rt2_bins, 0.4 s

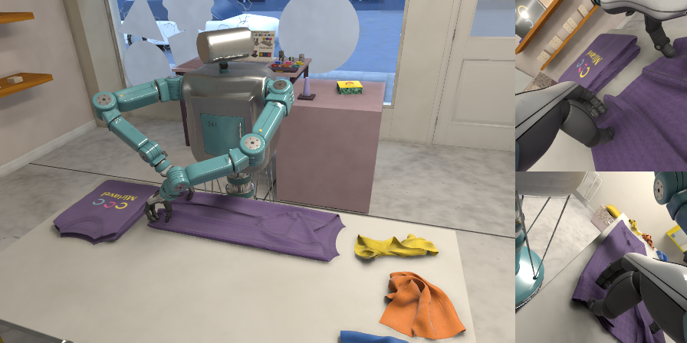R 361 -97 817, 0 2 -100, 1 100 2, 30, tips 16 26 123, 21 70 124, 4 73 124. L 528 -98 817, 0 -2 -100, 0 100 -2, 31, tips 15 -26 123, 21 -70 124, 4 -74 124. Base. Camera 1466 635 1618, -82 -30 -48, -32 95 -4

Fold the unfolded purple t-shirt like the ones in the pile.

0 128 131 129 128 128 128 255 128 134 127 128 122 127 128 122 127 128 131 128 128 128 128 255 128 122 127 128 135 127 128 134 127 128 128 128
